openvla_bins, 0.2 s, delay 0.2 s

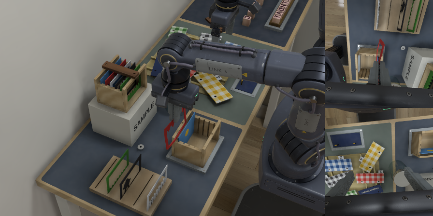R 183 -206 1286, 1 70 71, -46 64 -62, 110. L 33 23 1115, 1 67 74, -89 -33 31, 1. Base. Camera 1027, 0 -70 -71

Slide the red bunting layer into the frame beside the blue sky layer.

128 128 128 128 128 128 255 139 121 143 128 128 128 0 128 128 128
